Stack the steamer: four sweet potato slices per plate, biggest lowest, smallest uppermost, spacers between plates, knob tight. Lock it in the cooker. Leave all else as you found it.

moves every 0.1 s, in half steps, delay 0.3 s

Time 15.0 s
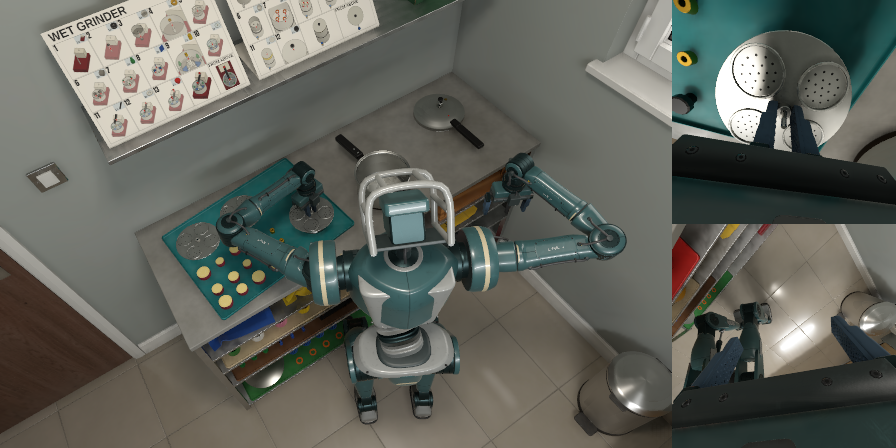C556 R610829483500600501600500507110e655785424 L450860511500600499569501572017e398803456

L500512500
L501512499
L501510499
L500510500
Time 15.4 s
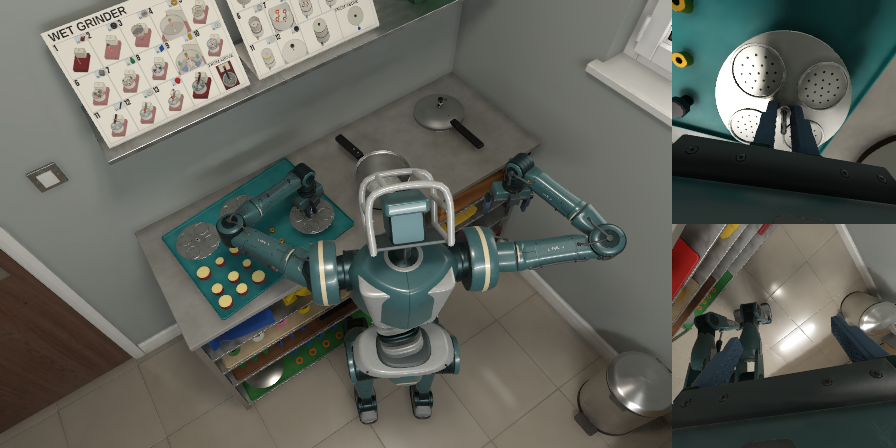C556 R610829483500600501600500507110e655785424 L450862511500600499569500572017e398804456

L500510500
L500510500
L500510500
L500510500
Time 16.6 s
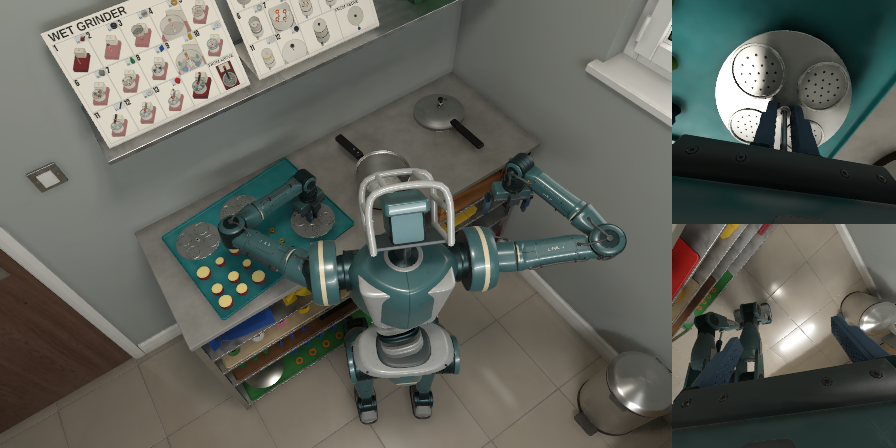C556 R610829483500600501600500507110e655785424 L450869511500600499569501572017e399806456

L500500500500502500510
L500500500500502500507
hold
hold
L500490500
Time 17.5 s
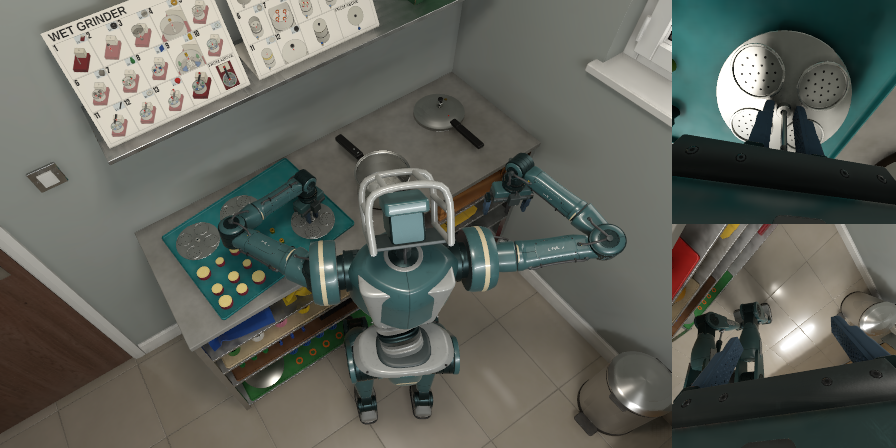C556 R610829483500600501600500507110e655785424 L450869511500600499570501572024e399806456

L488392492
L480390490
L471394485
L458404475
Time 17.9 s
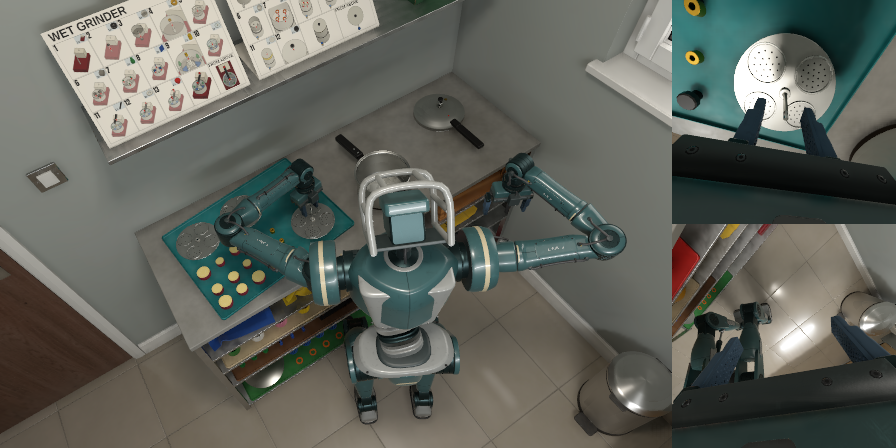C556 R610829483500600501600500507110e655785424 L449855510501600500569499572044e398800455

L443416468
L427442458
L414474449
L411510447
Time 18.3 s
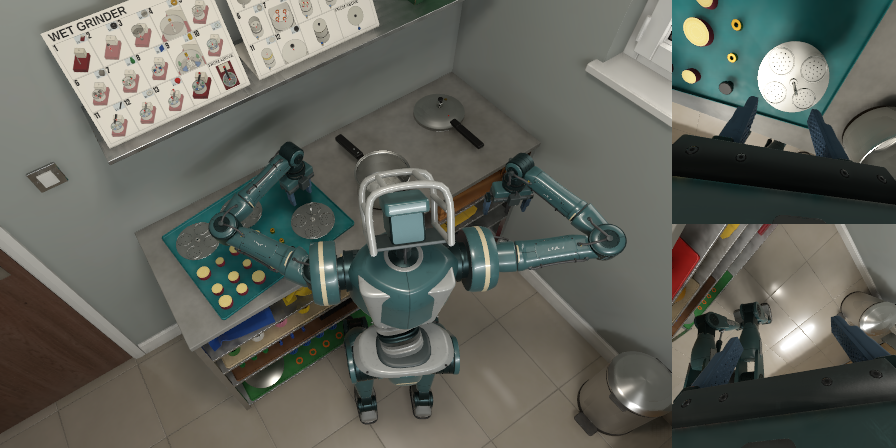C556 R610829483500600501600500507110e655785424 L443830506501600500569500572062e396794450

L414540449
L425562454501500501500
L434578460
L444590466
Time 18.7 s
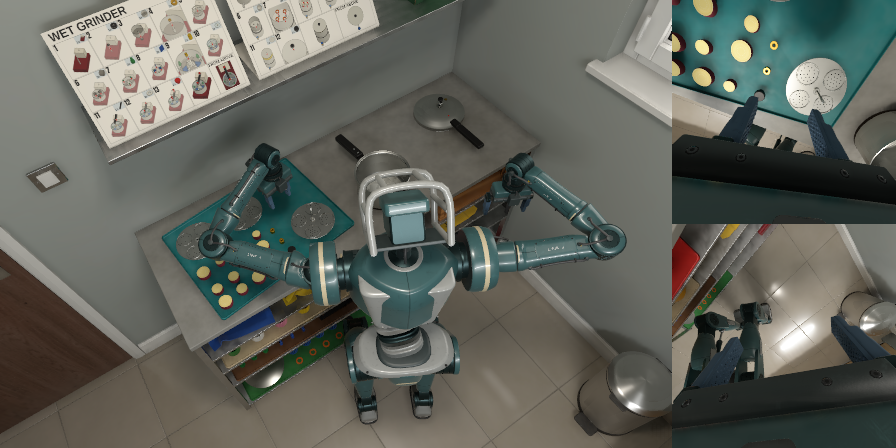C556 R610829483500600501600500507110e655785424 L426824496501600500569500572062e390796436

L453598471499500501500
L465600479
L474604484
L482592490
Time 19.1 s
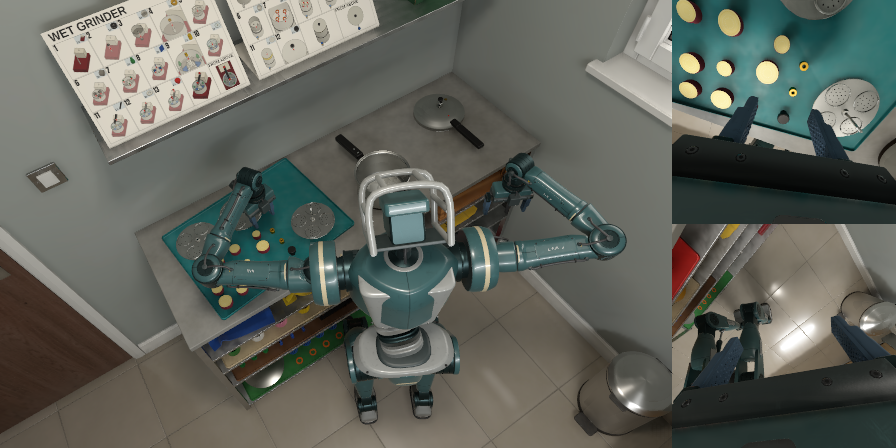C556 R610829483500600501600500507110e655785424 L412839487501600500569499572062e387801418

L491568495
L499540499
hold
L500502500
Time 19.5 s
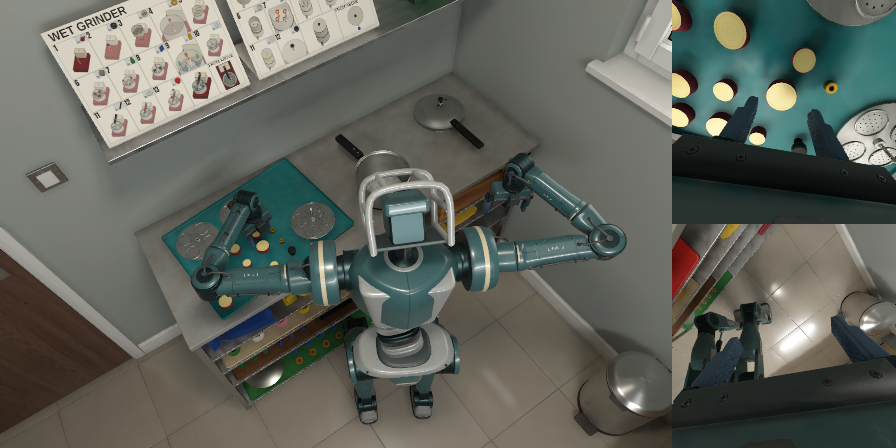C556 R610829483500600501600500507110e655785424 L406861484500600500569500572062e387802411

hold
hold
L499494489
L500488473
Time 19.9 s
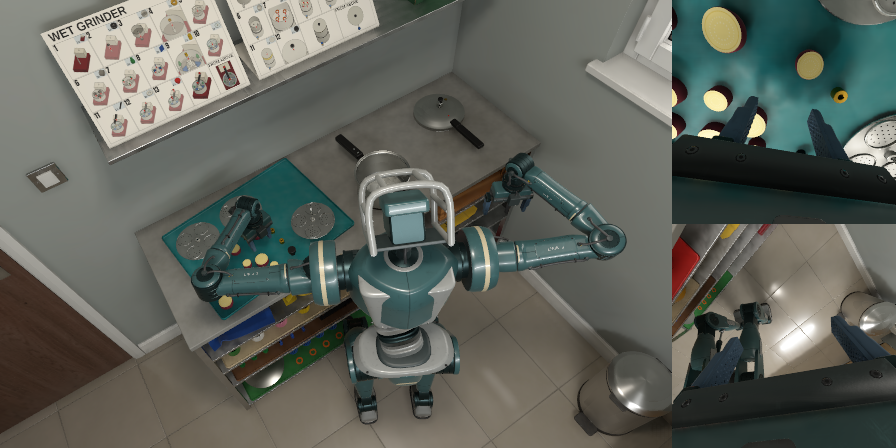C556 R610829483500600501600500507110e655785424 L405866484500600500569500572062e387802411

Re501500499 L502490448e506504446
L502496432
L503506440
L502512462
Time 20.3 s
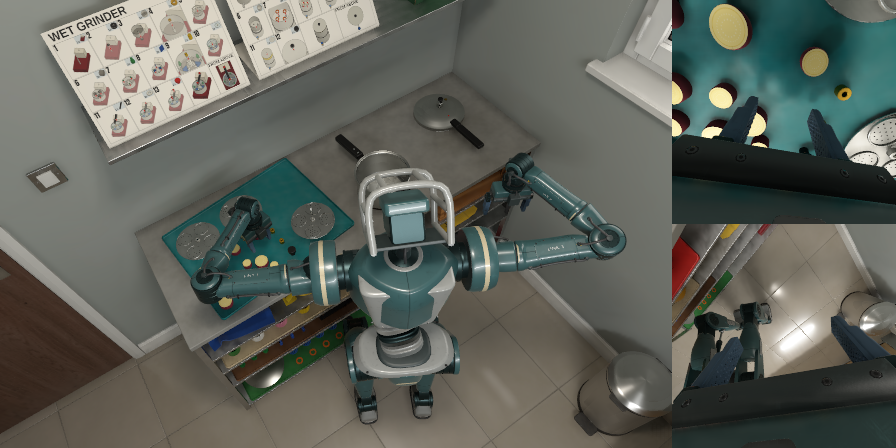C556 R610829483500600501600500507110e655785424 L405865481500600500569500572062e388802408

L502508483
hold
hold
L500500500
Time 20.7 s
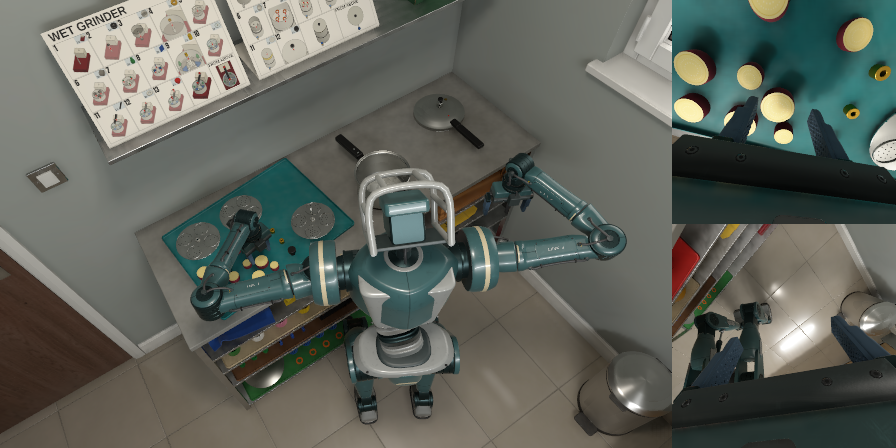C556 R610829483500600501600500507110e655785424 L406865470500600500569500572062e390802396

L500502500
L500504500500502500500
L500504497500506500500
L500508494500510500500
L500512494500514500500
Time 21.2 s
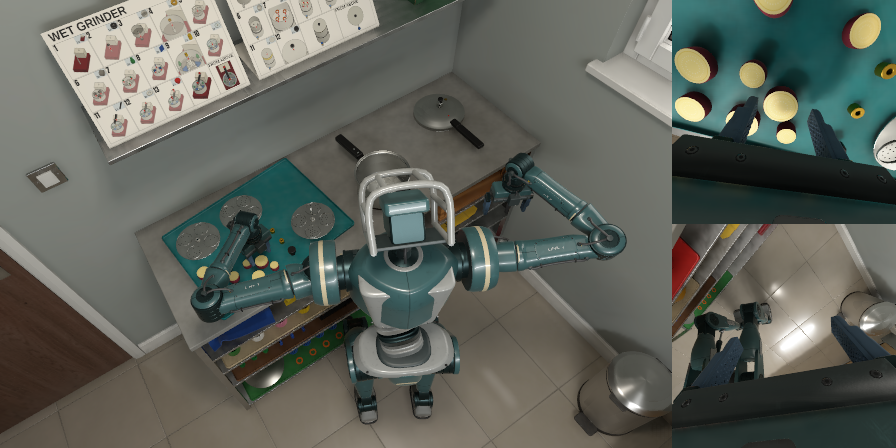C556 R610829483500600501600500507110e655785424 L406866469500600500569500572062e390802396

L501518496500514500500
L501520496500510500500
L500520497500506500500
L499518499
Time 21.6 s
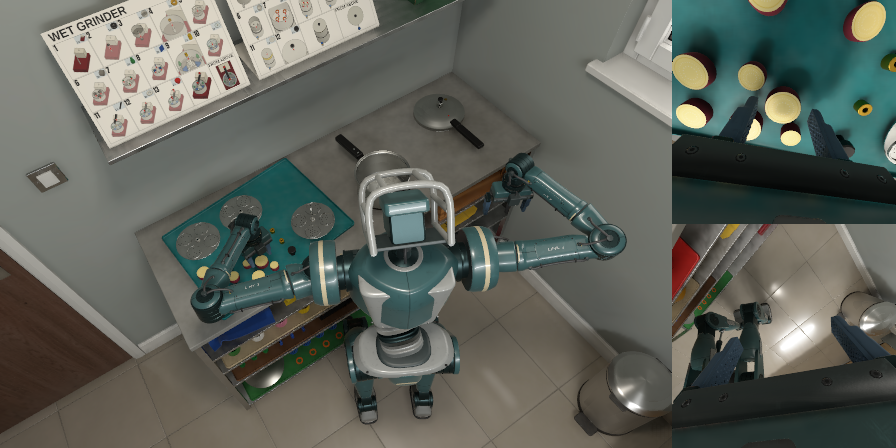C556 R610829483500600501600500507110e655785424 L406867468500600500574500567062e390802395

L500512500
hold
hold
L500498500500500500481
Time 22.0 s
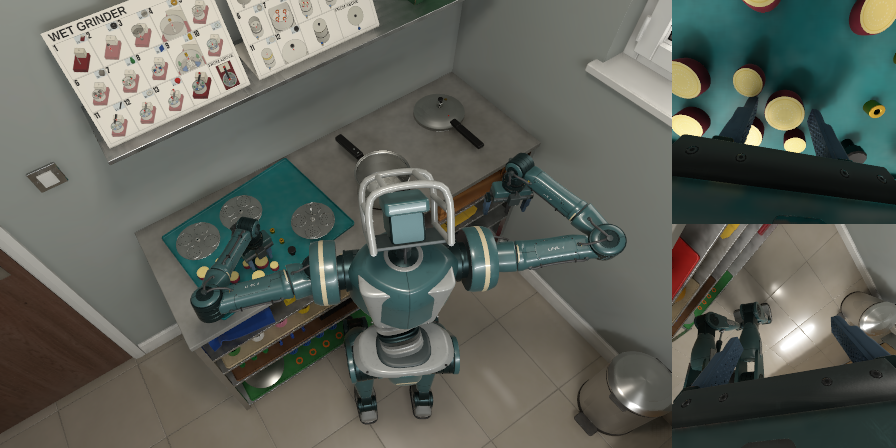C556 R610829483500600501600500507110e655785424 L406871467500600500577500563062e390802395

hold
hold
hold
L500498500
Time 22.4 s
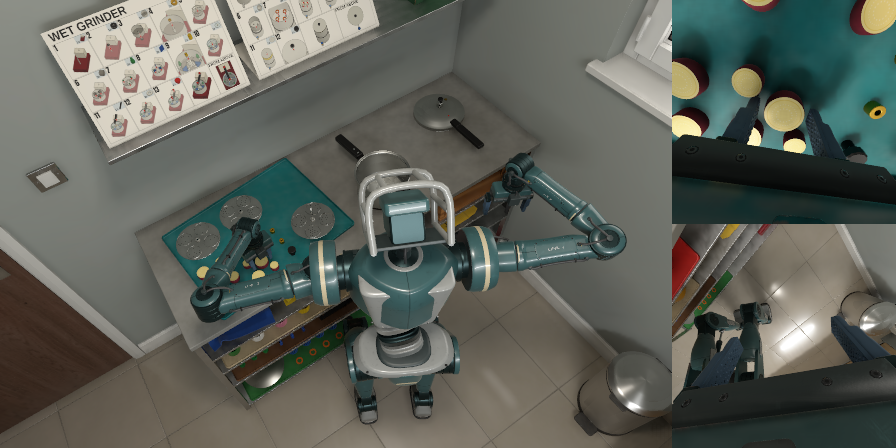C556 R610829483500600501600500507110e655785424 L406872467500600500577500563053e390802396

L501482501
L505464507
L520446529500498500500
L538438553500496500500
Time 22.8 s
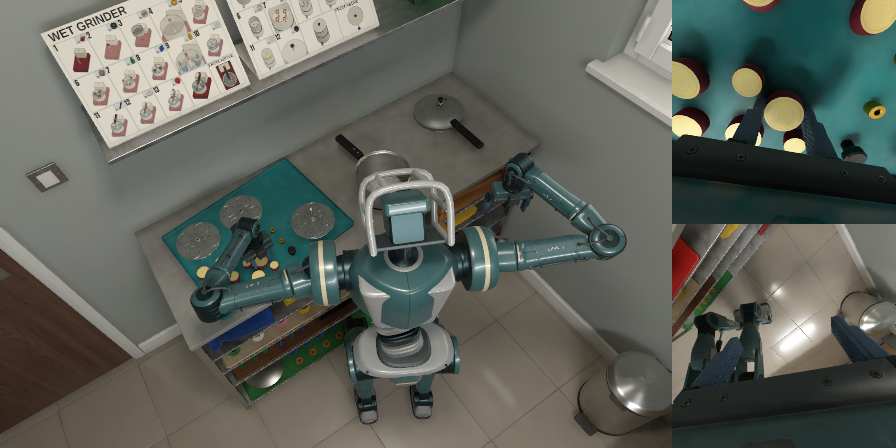C556 R610829483500600501600500507110e655785424 L406871467500600500577500563045e390802395

L552446571500494500500
L558462579500494500500
L564476587500494500500
L563488589500492500500
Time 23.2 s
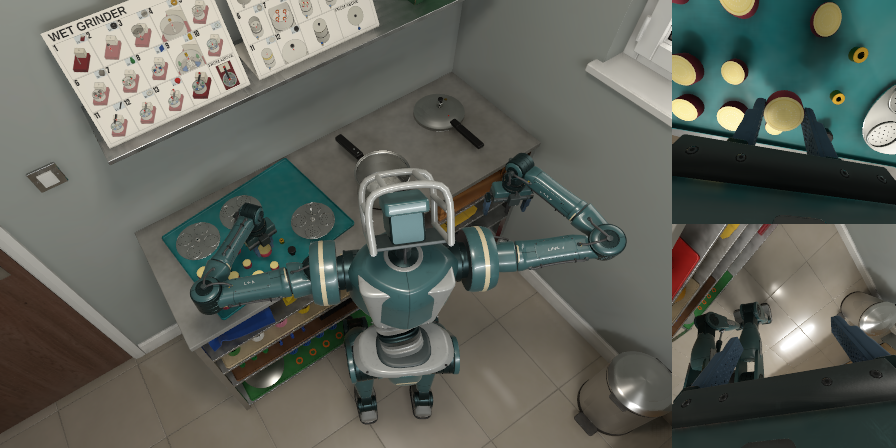C556 R610829483500600501600500507110e655785424 L410861473500600500576500564045e389802401

Re500500500 L564500587500492500500e514494613
L563510586501494499500e523494606
L559528580501494499500e528500598
L552546571500494500500
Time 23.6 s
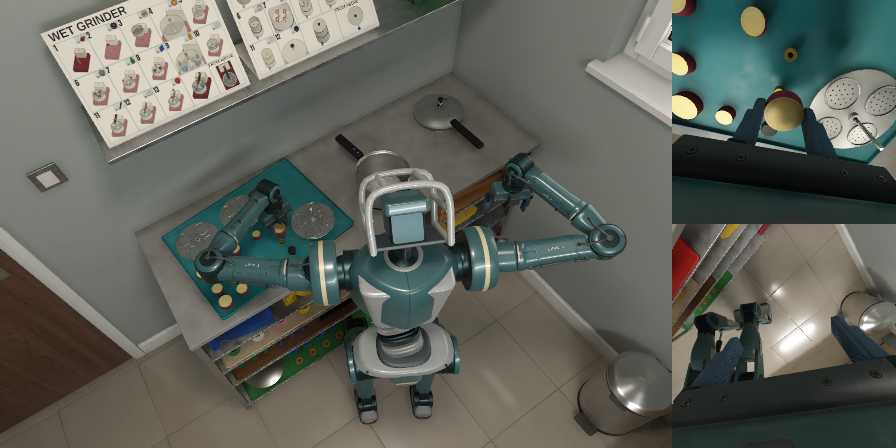C556 R610829483500600501600500507110e655785424 L425856493500600500572500569045e388802425

L532552542
L514544518
L500526503
hold
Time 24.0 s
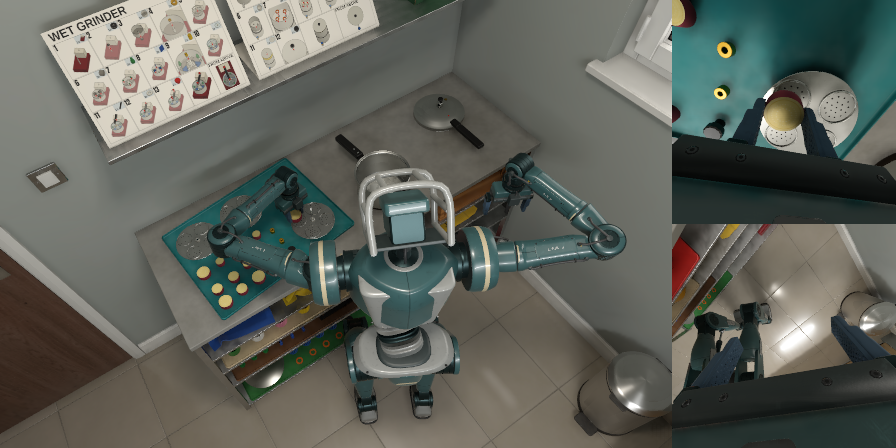C556 R610829483500600501600500507110e655786424 L436862509500600499570501572045e393802446

hold
hold
L501502499
L501506499
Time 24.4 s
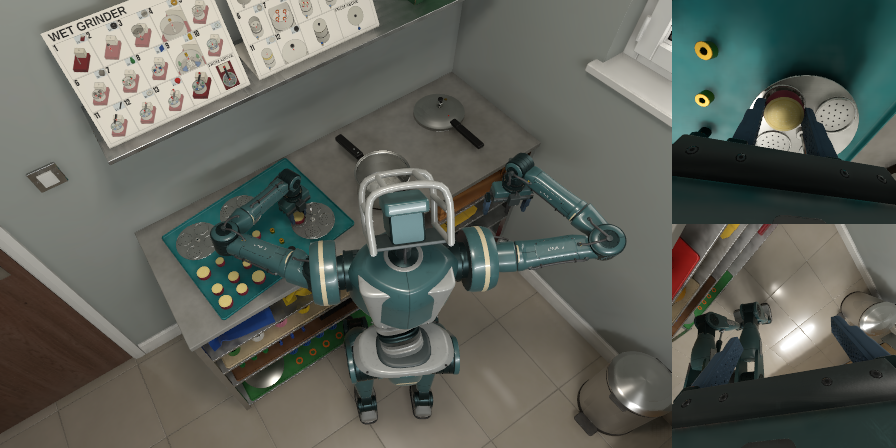C556 R610829483500600501600500507110e655786424 L437867510500600500569500572045e395804449

L500510497
L499510499500500500510
L500506500
hold
hold
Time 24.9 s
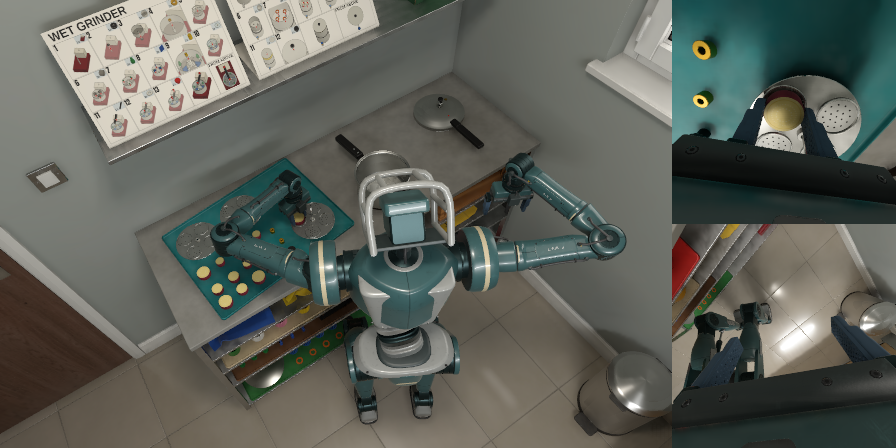C556 R610829483500600501600500507110e655786424 L437868510500600500570500572045e395804449

L500496500
L498482496
L492464490501498499507
L473456465500494500500
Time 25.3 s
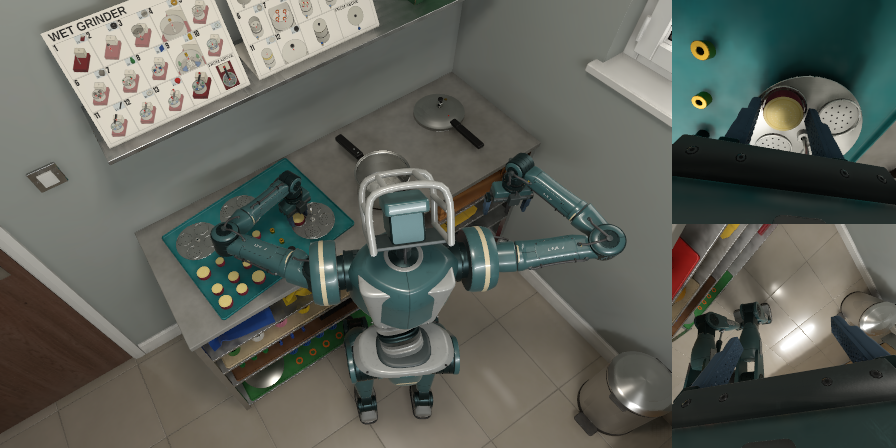C556 R610829483500600501600500507110e655786424 L437869510500600500569500572055e395804449

L451458437500492500500
L439468418500490500500
L435480411500488500500
L433490410500488500500
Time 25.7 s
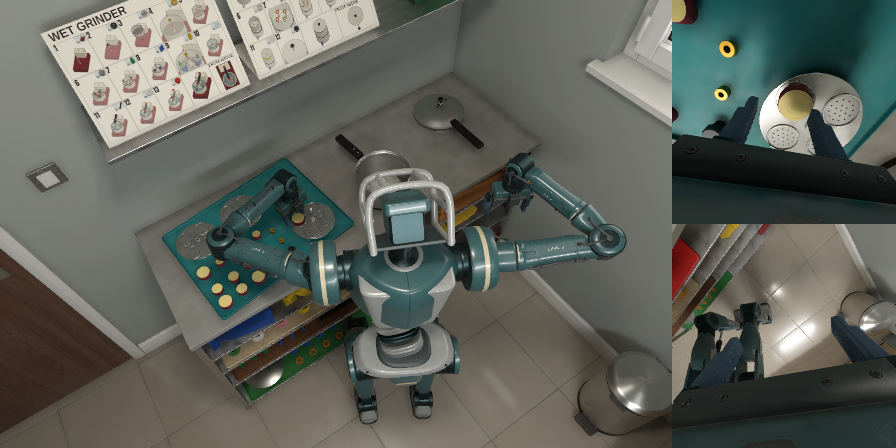C556 R610829483500600501600500507110e655786424 L433862505500600500568500574062e393803444

L432496409500490500500
L432500409499488501500
L432502411497488500500
Re500500500 L432504411497488500500e523508388
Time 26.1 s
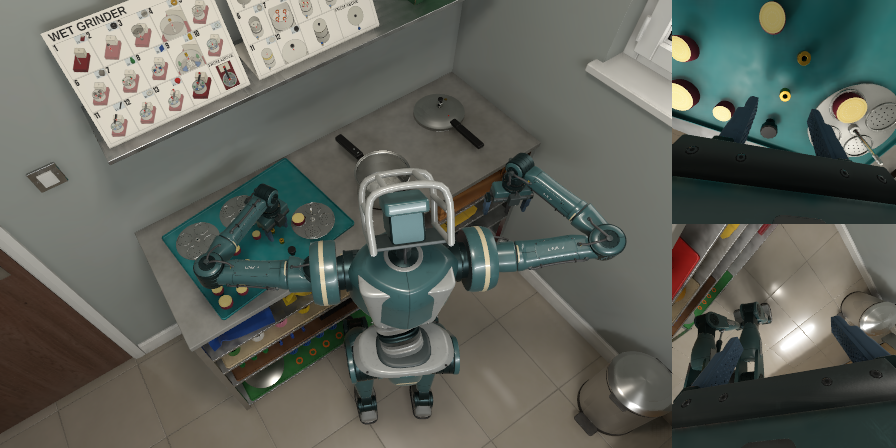C556 R610829483500600501600500507110e655786424 L421858489500600501562499578062e387802421

L432506409500488500500
L433508410500488500500
L432510409499490501500
L432512411499490501500e546502413
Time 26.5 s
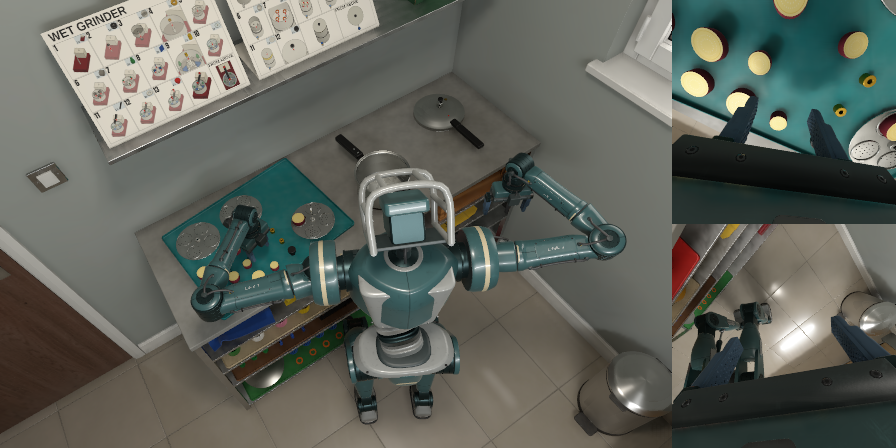C556 R610829483500600501600500507110e655786424 L405858467500600500554500584062e390803396

L432514411499488501500e547502424
L433516413500488500500e546504437
L438520417500490500500e544504445
L451520435499492501500
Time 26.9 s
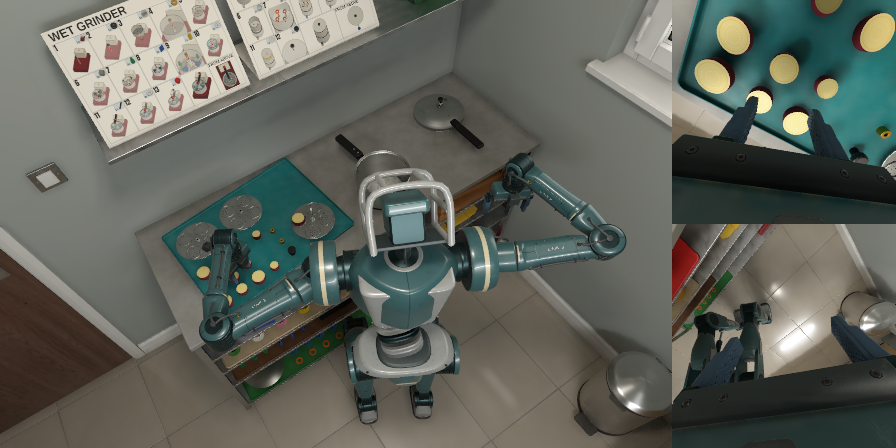C556 R610829483500600501600500507110e655786424 L391861448500600501547499588062e399803375

L468518458499494501500
L485512481
hold
hold
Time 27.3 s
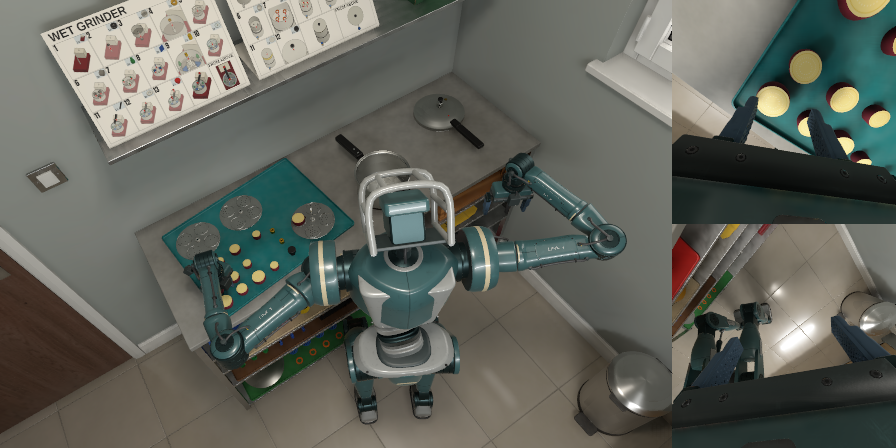C556 R610829483500600501600500507110e655785424 L379865432500600500541500591062e408804363

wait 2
L501504499
L504510496
L505518494
L505522494
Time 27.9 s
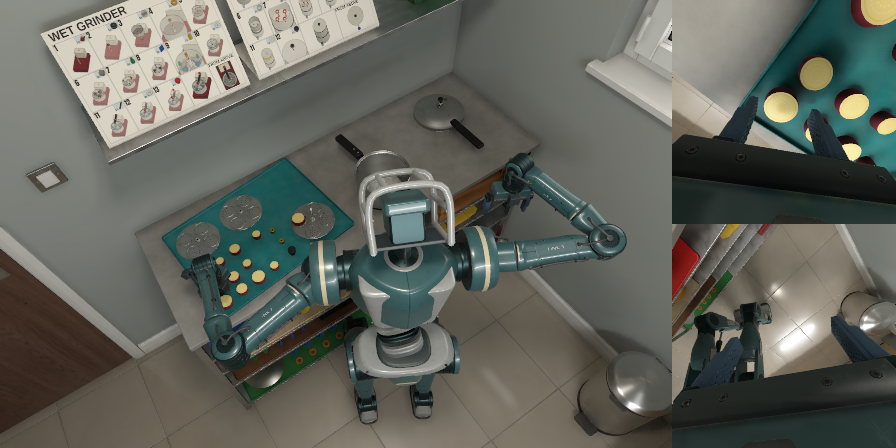C556 R610829483500600501600500507110e655785424 L378866431500600500540500591062e409804362

L503520497
L501516499
hold
hold
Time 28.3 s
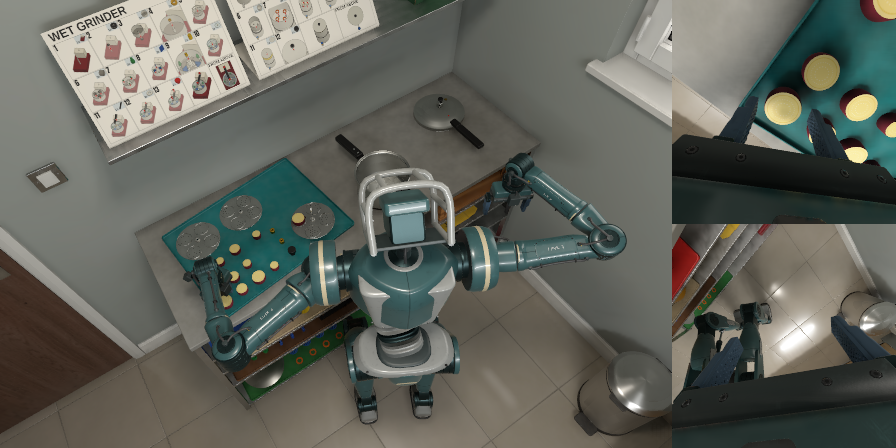C556 R610829483500600501600500507110e655785424 L379869430500600500541500591062e410804362

hold
L500500500500500500481
hold
hold
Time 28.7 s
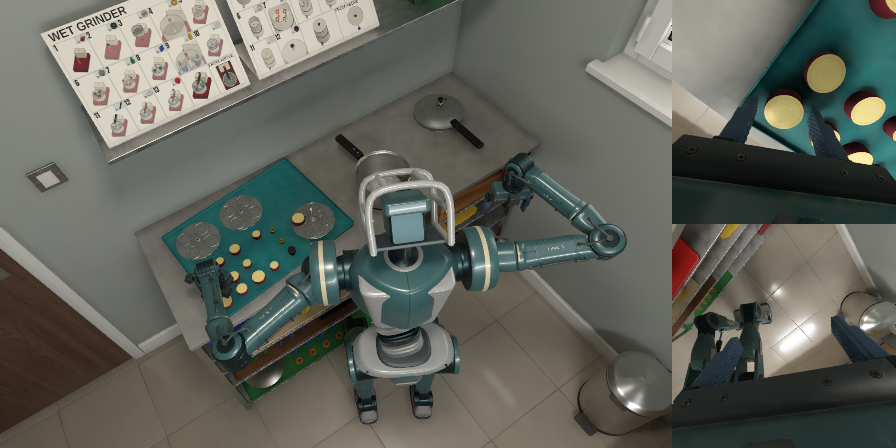C556 R610829483500600501600500507110e655785424 L379871429500600500541500591062e410804362

hold
hold
hold
L501490501500500500497
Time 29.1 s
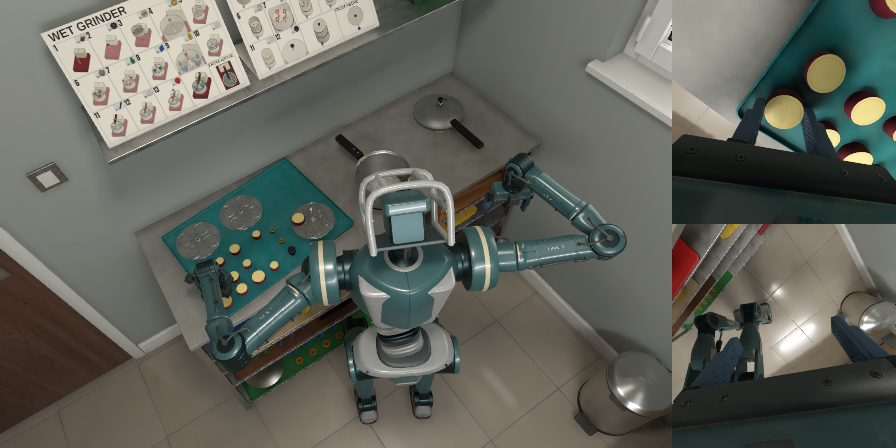C556 R610829483500600501600500507110e655785424 L379871429500600500541500591046e410804362

L502472504
L515450516e496498504
L536432535e488500513
L555424552
L564428560
L568436564
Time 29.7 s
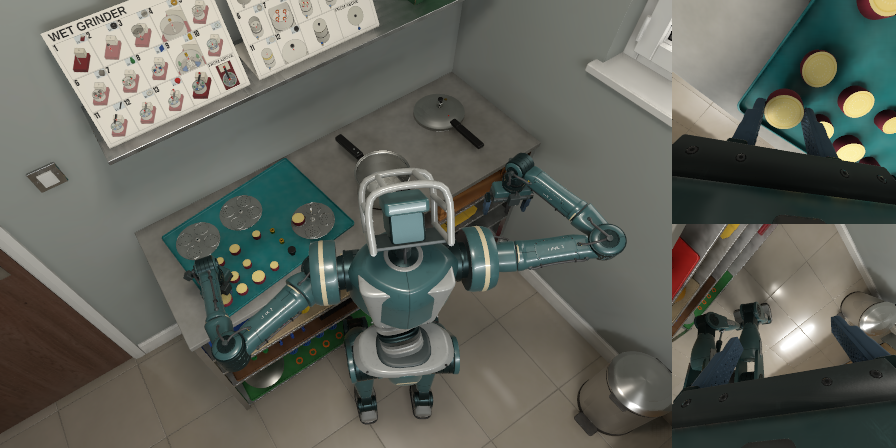C556 R610829483500600501600500507110e655786424 L380866431500600500540500591045e409803362

L569442567
L570446569e451502572
L573448571
L575452573
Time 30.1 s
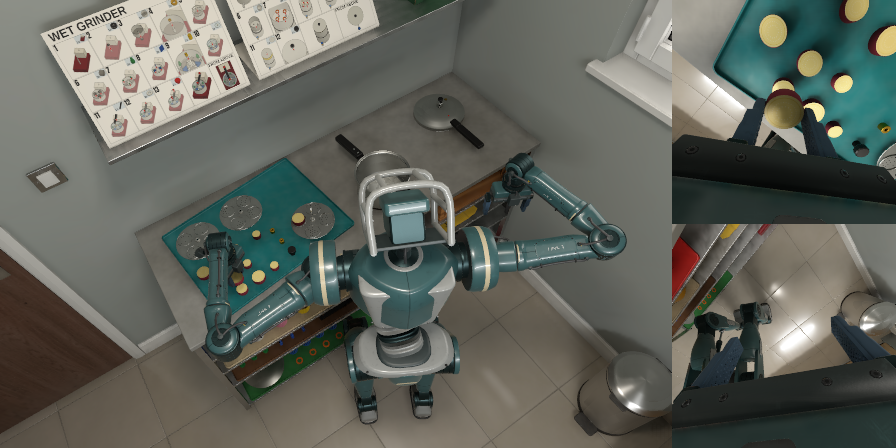C556 R610829483500600501600500507110e655785424 L393850443500600500540500591045e403802369

L576456574
L578462575
L578466575
L579470577
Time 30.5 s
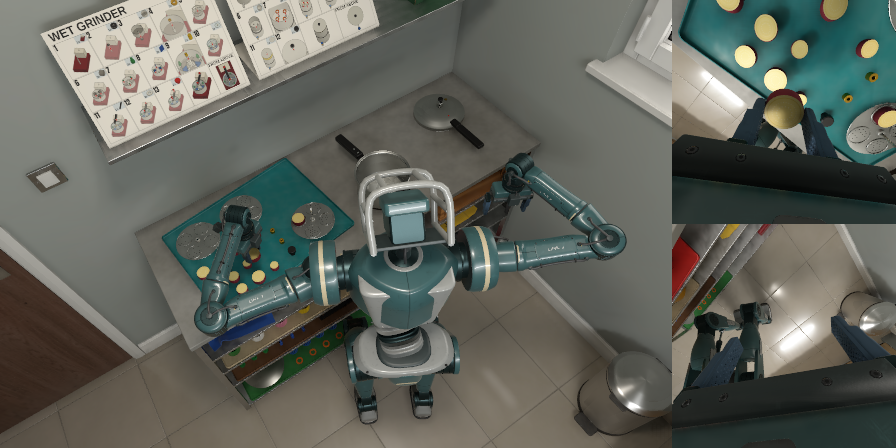C556 R610829483500600501600500507110e655785424 L408839458499600500541500591045e393801386

L581476578
L582484576
L583492578e521492624
L582504579
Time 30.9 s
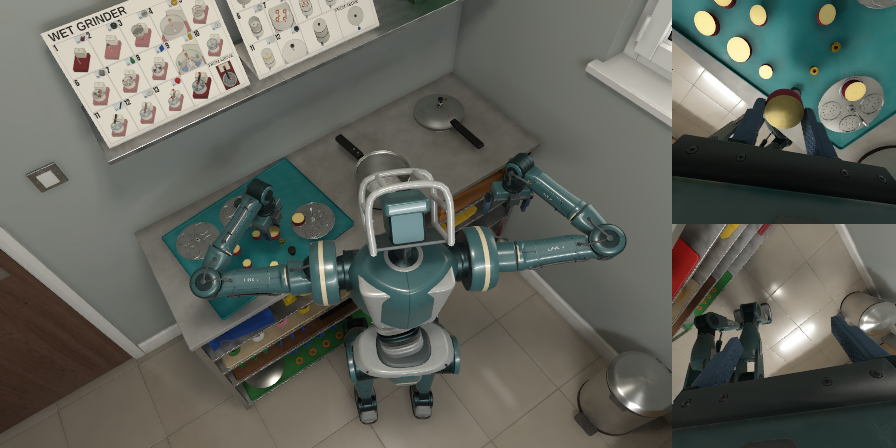C556 R610829483500600501600500507110e655785424 L425831474499600500540500591045e387800413

L581516578501500499500
L576534574
L570552569
L561572558
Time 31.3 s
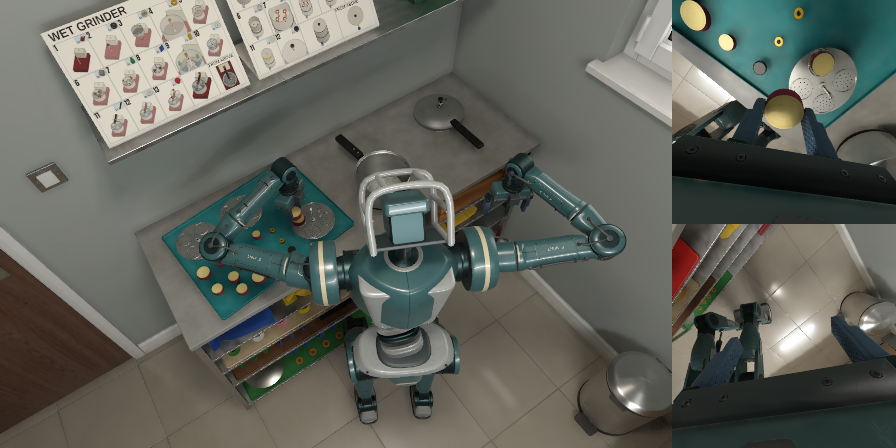C556 R610829483500600501600500507110e655786424 L442829491499600500540500592045e391799441

L549590547
L533600532
L521608522
L509598511500500500500e507534504
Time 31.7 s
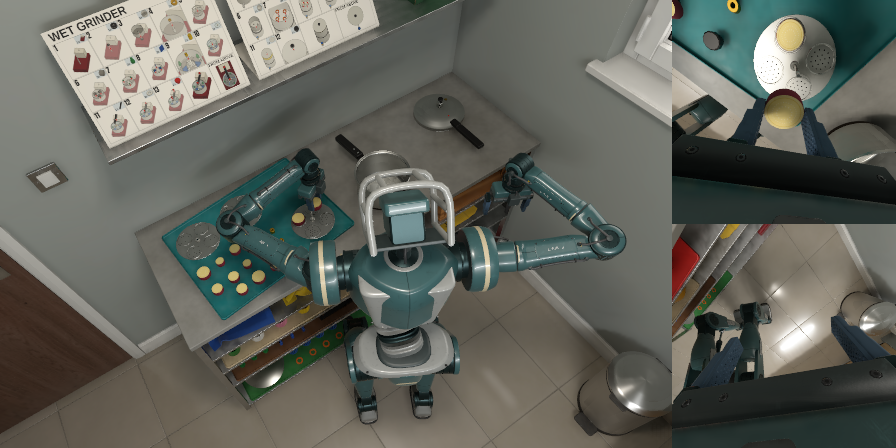C556 R610829483500600501600500507110e655786424 L457840505500600500540500592045e400802459

L503572503e501522499
L500542500e500514497
L500518500e499504499
Le499498499
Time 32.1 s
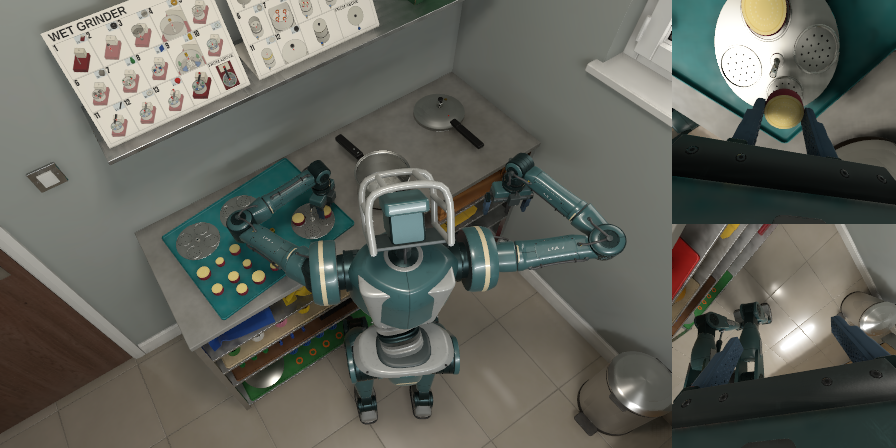C556 R610829483500600501600500507110e655785424 L462859510500600500540500592045e404810464

hold
hold
L500506500
L503510500500500500510
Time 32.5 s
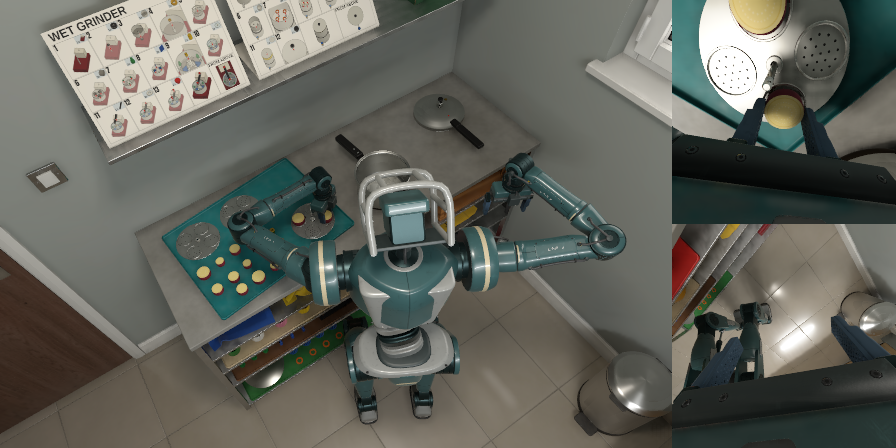C556 R610829483500600501600500507110e655786424 L463866511500600500540500592045e404812463

L503510500
hold
hold
L500496500
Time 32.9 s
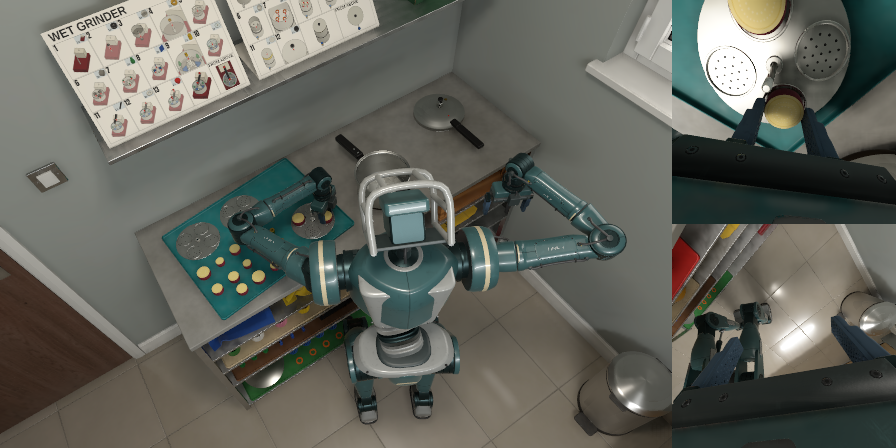C556 R610829483500600501600500507110e655785424 L463867511500600500540500592046e404812463

L500482500
L497462497500500500507
L484436485
L467420471
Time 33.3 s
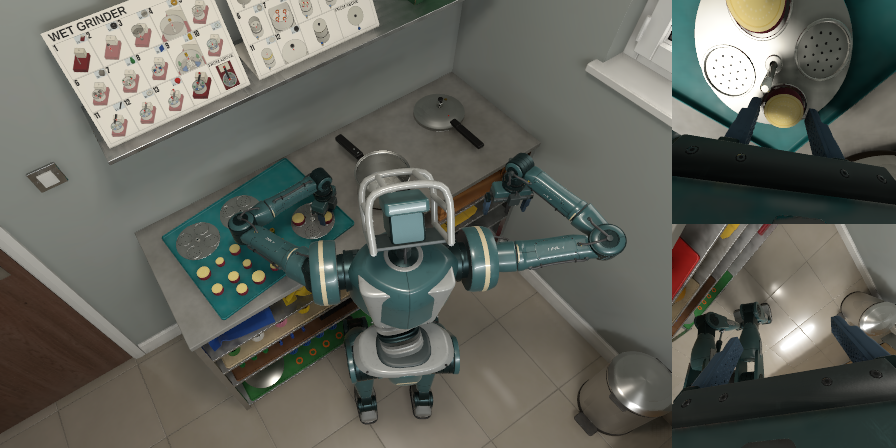C556 R610829483500600501600500507110e655785424 L463868511500600500540500592055e404812464

L451424453
L437442438
L427460429
L424474423
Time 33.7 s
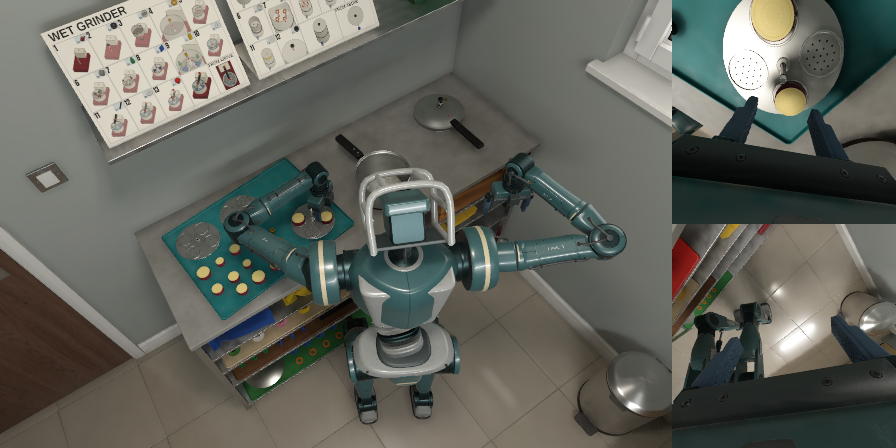C556 R610829483500600501600500507110e655785424 L460856508500600500540500592062e401808460

L424486423
L424494423
L421502423500500500500
L422510422
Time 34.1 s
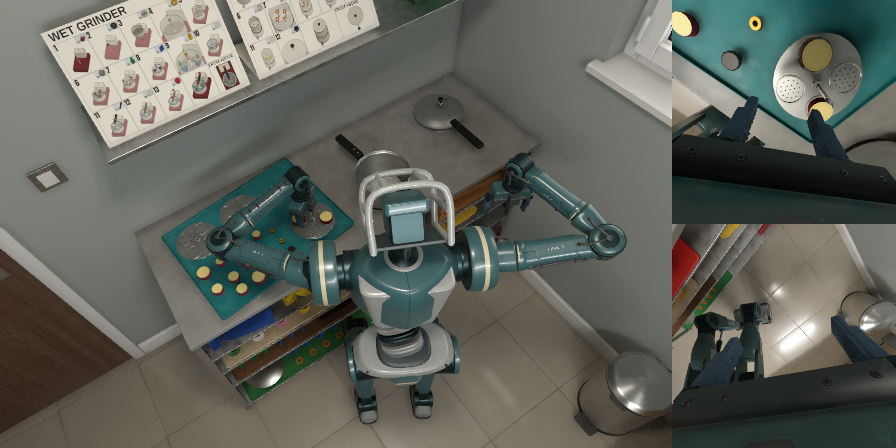C556 R610829483500600501600500507110e655785424 L445846493500600501540500592062e392804441

L422516422
L422522425e515490373
L425532427
L427542429
